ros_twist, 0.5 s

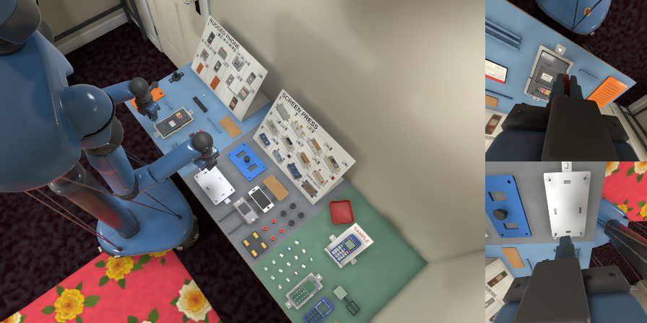R 367 -270 138, 0 0 -100, -99 -15 0, 0. L 319 105 96, 0 0 -100, -32 95 0, 13. Base. Camera 151 -775 1407, 25 31 -92, 79 -62 0

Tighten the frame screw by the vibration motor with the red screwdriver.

right_twist: {linear: {x: 0.000, y: 0.000, z: 0.000}, angular: {x: 0.00, y: 0.00, z: 0.00}}
right_gripper: {position: 0.000}
left_twist: {linear: {x: 0.002, y: 0.001, z: 0.010}, angular: {x: 0.00, y: -0.01, z: 0.00}}
left_gripper: {position: 0.000}
cmd_vel: {linear: {x: 0.000, y: 0.000}, angular: {z: 0.000}}
